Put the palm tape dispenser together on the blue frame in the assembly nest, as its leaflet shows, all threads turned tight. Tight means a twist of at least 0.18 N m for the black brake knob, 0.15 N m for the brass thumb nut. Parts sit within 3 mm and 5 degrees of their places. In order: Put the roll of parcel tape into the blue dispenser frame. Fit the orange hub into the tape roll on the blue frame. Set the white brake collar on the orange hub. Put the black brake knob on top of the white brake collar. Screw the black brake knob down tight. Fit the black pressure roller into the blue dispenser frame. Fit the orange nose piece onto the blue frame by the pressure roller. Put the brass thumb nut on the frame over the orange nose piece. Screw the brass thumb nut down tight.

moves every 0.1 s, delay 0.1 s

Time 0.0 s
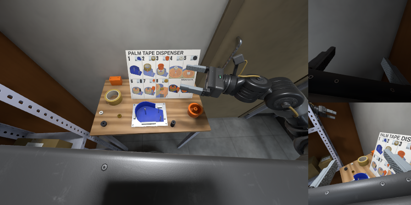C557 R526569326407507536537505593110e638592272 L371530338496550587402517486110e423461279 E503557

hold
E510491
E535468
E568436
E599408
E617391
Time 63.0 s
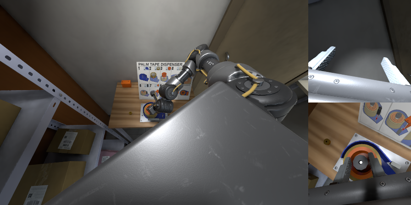C560 R491665337462584540573501568041e555582365 L499432353547502588570560461110e434469253 E464560

R501500501495501494500
R501501502495501493500
R501501502495500493500
R502502500489500489500
R503502498482500483500
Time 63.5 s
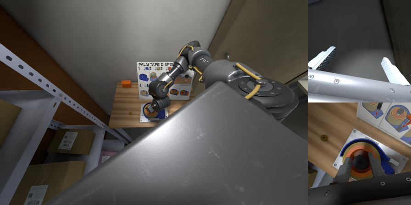C560 R492666338471590532573499568041e546580366 L499432353547502588570560461110e434469253 E464560

R503502498480500480500
R503501497481500481500
R501500497487484485500
R500500498492461490500
R500500499496445495500
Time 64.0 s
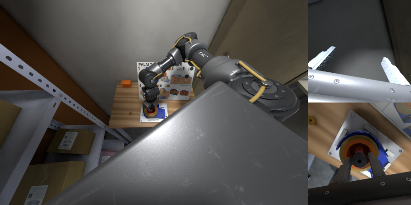C560 R493667337499600502554499584041e538571368 L499432353547502588570560461110e434469253 E464560

R501500499499441498500
R501500499500441500500e494492501
R500500500500441500500
R499499500500441500500e499498500
R499499500500441500500
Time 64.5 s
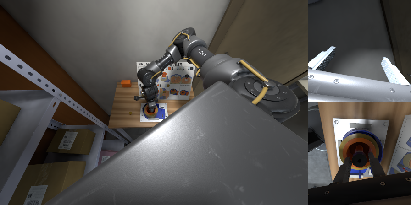C560 R493666337500600500463500593041e535568368 L499432353547502588570560461110e434469253 E464560

R500500500500441500500
R501500500500441500500
R501500500500442500500
R500500500500442500500e496492501
R499500500500458500500
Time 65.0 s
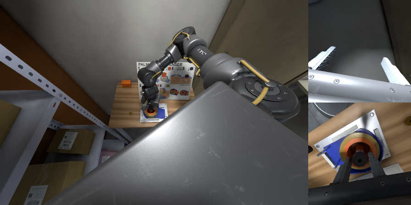C560 R493667337500600500400499504041e535566369 L499432353547502588570560461110e434469253 E464560

R499500499500480500500
hold
hold
hold
hold
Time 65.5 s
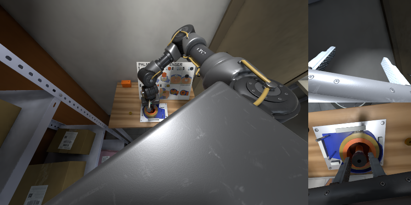C560 R493667336499600500401499486041e534566369 L499432353547502588570560461110e434469253 E464560

hold
R501499501
hold
hold
hold
R500500500500500500460
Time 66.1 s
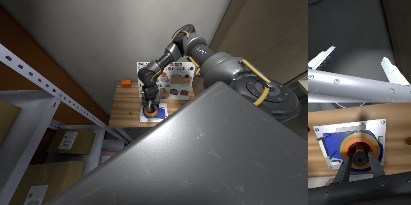C560 R493666337499600500401499487041e534565369 L499432353547502588570560461110e434469253 E464560

hold
hold
hold
hold
hold
R500500499500507500500
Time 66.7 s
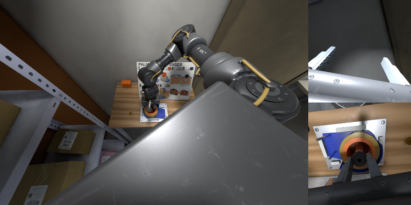C560 R493666337499600500401499487032e535565369 L499432353547502588570560461110e434469253 E464560

R500500500500529500500
R500500500500550500500
R500500500500559500500
R500500499500560500500
R500500499500561500500e502506499
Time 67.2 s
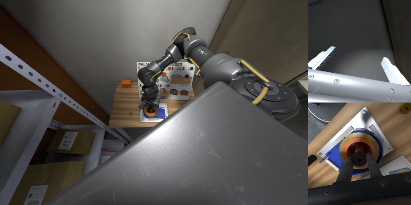C560 R493666337500600501416500554032e536568369 L499432353547502588570560461110e434469253 E464560

R500500500500561500500
R500500500500561500500
R500500500500561500500e502505499
R500500500500562500500
R500500500500562500500
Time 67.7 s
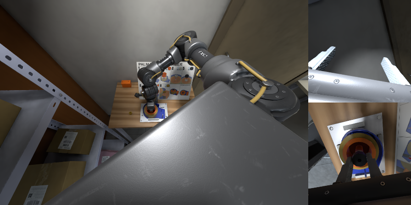C560 R493666337501600500519500598032e537571368 L499432353547502588570560461110e434469253 E464560

R500501500500562500500
R500501500500561500500e502504499
R500501500500561500500e498495501
R500500500500561500500
R500500500500561500500e502501500
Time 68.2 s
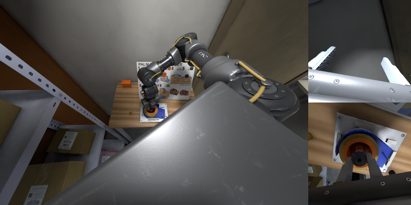C560 R493667337501600500596500527032e538572368 L499432353547502588570560462110e434469254 E464560

R500500501500561500500
R501501501500561500500e503504499
R501501500500562500500e499496501
R501501500500561500500
R501501500500562500500
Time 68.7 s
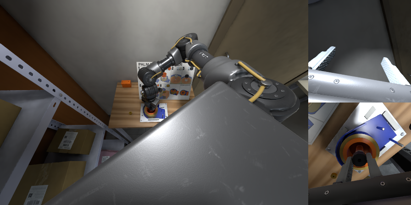C560 R493667337500600499576500435032e539573368 L499432353547502588570560461110e434469254 E464560

R501501500500562500500e503505499
R501501500500562500500
R501501500500561500500e498496501
R501501500499561500500
R501501499499561500500e500499500
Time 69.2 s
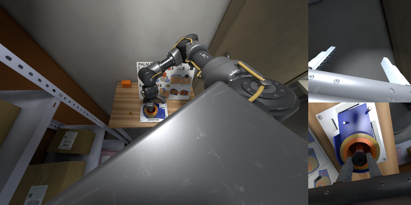C560 R493667337499600500466500406032e539573368 L499432353547502588570560461110e434469253 E464560

R500501499500554500510
R500500499500532500500
hold
R500500500
R500500500500492500500
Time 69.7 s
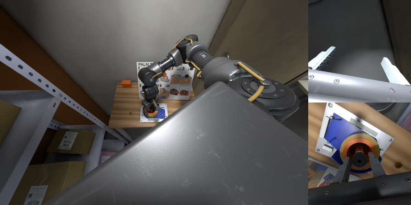C560 R493667337499600500425500434042e540574367 L499432353547502588570560461110e434469253 E464560

R500500500500471500500
R500499500500450500500
R500500500500440500500e495493501
R500500500500438500500
R500500500500438500500
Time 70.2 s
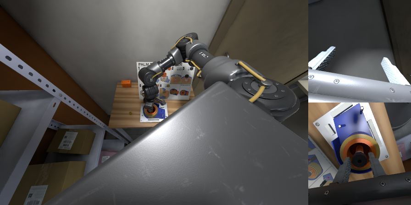C560 R493667337499600499496499400042e539572368 L499432353547502588570560461110e434469253 E464560

R500499499500438500500
R500500499500438500500e493492501
R500500500500438500500
R499500500500438500500
R500500500500439500500
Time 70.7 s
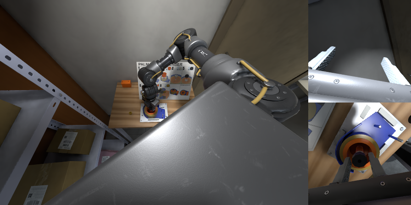C560 R493667337500600499582499442042e537569368 L499432353547502588570560461110e434469253 E464560

R500499500501439500500e493491501
R500499500501439500500
R500500500500439500500
R500500500500439500500
R500500500500438500500e494491501
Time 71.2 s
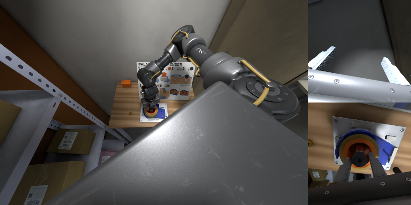C560 R493667337501600500589499546042e534566369 L499432353547502588570560461110e434469253 E464560

R500500500500438500500
R500500500500438500500
R500499500500438500500
R500500499500438500500e494492500
R500500500500438500500e499498500
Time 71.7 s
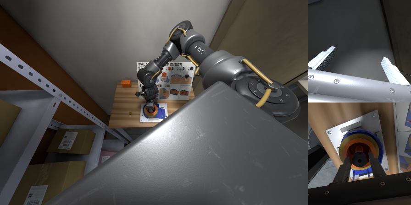C560 R493667337500600501499499600042e531562369 L499432353547502588570560461110e434469253 E464560

R500500500500438500500
R500500500500439500500
R499499500500438500500
R500499500500438500500e505504500
R500500500500439500500
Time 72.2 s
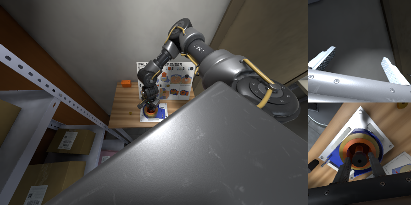C560 R493667337499600501406499533042e531561369 L499432353547502588570560461110e434469253 E464560

R501501500500446500500
R500500500500468500500
hold
R499499500500498500500
hold
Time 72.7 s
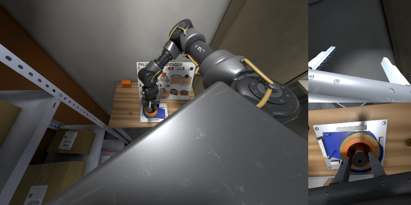C560 R493667337499600500401499484042e531561369 L499432353547502588570560461110e434469253 E464560

hold
R500500499500501500460
R500500499500501500460
R500500500500500500462
hold
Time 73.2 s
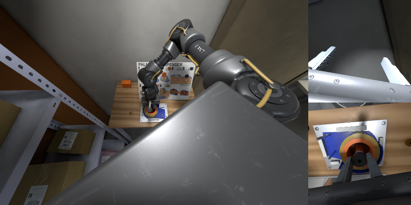C560 R493667337499600500401499484032e531561369 L499432353547502588570560461110e434469253 E464560

R500500500500501500500
R500500500500518500500
R500500500500541500500
R500500500500556500500
R500500500500561500500
R501500500500562500500e504505500
